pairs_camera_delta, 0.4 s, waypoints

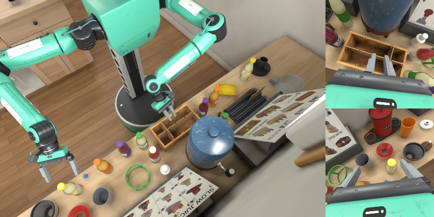R -425 283 793, 21 93 29, -97 23 -3, 110. L 46 40 971, 46 75 48, -71 63 -31, 22. Camera 1055, -5 -48 -88

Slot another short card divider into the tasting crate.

R: position x=+0 y=+0 z=+0 | L: position x=+147 y=-75 z=-18 rotation rx=-1.2 ry=-14.0 rz=-25.2
